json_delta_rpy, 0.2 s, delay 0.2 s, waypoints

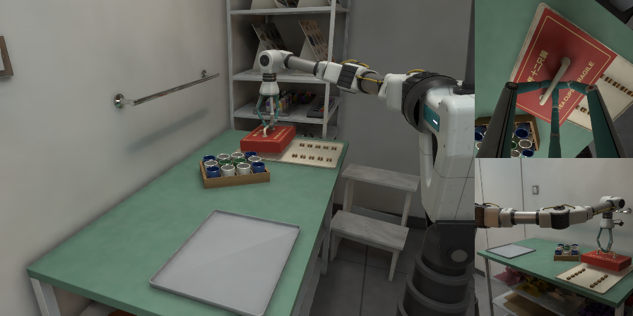R 541 -692 107, 0 0 -100, -99 17 0, 5, tips 0 -12 199, 4 6 197, -4 6 197. Base. Camera 317 772 548, 23 -90 -37, -97 -24 -3

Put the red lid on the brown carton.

{"arm": {"position": {"x": 17.7, "y": 68.6, "z": 58.2}, "rotation": {"roll": 0.1, "pitch": 0.0, "yaw": -11.9}, "grip": 0.13, "thumb": {"thumb_x": 0.0, "thumb_y": 24.0, "thumb_z": -9.4}, "index": {"index_x": -21.9, "index_y": -16.1, "index_z": -12.0}, "middle": {"middle_x": 22.0, "middle_y": -16.2, "middle_z": -12.0}}, "base": {"forward": 0.0, "left": -0.2, "turn_left": 0.0}}
